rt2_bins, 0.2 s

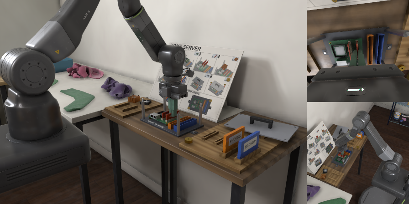R 556 -31 46, 0 0 -100, 6 -100 0, 2. Base. Camera -114 -820 446, 56 76 -32, 80 -60 -2

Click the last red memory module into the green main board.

0 128 128 129 128 128 128 222 128 128 128
